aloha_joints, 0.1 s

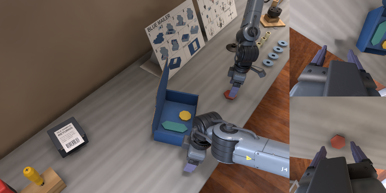R joints 14 48 -99 98 -11 -48 108, 87 -229 848, 0 0 -100, -7 -100 0, 80. L joints -22 24 -20 102 -28 -65 54, 255 218 911, 9 0 -100, -1 -100 0, 70. Torso joints 718. Base. Camera 321 584 1625, 16 -64 -75, -97 -24 -1
[-0.382, 0.426, -0.347, 1.784, -0.484, -1.141, 0.950, 0.74, 0.240, 0.844, -1.725, 1.710, -0.184, -0.840, 1.882, 0.86, 0.718, 0.000, 0.000, 0.000]

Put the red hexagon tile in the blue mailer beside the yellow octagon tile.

[-0.383, 0.426, -0.345, 1.786, -0.486, -1.143, 0.950, 0.74, 0.244, 0.812, -1.749, 1.654, -0.164, -0.815, 1.901, 0.86, 0.717, 0.000, 0.000, 0.000]
